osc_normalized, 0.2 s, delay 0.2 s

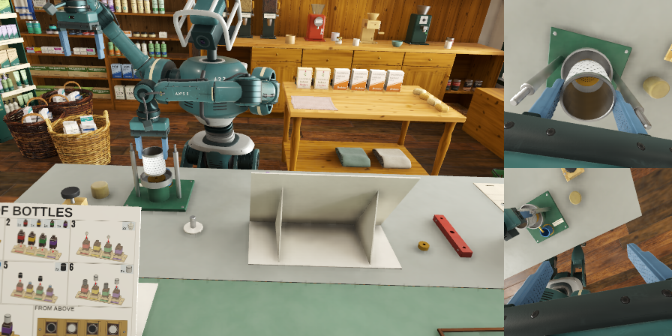R 373 -303 464, 0 0 -100, 0 -100 0, 110. L 444 -61 176, 1 0 -100, 23 -97 0, 68. Base. Camera 1364 476 688, -86 -19 -47, -24 97 3

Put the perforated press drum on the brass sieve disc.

[0.000, 0.000, 0.000, 0.000, 0.000, 0.000, -1.00, -0.010, 0.007, -0.062, -0.003, -0.013, 0.000, -0.06, 0.000, 0.000, 0.000]
